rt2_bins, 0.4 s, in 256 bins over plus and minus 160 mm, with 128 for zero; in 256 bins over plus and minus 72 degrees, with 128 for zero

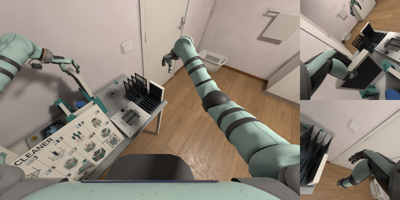R 646 -105 303, 0 -1 -100, 92 40 0, 64, tips 13 1 104, 18 77 106, 4 78 105. L 543 421 339, 0 -1 -100, -70 72 0, 14, tips 14 -26 104, 17 -54 106, 4 -52 105. Base. Head 0 52. Camera 78 2 706, 61 0 -79, 0 -100 0

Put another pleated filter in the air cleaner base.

0 128 128 128 128 128 128 52 128 128 128 128 128 128 128 128 128 127 127 122 128 128 128 255 128 128 128 128 128 128 128 128 128 128 128 128 128 128
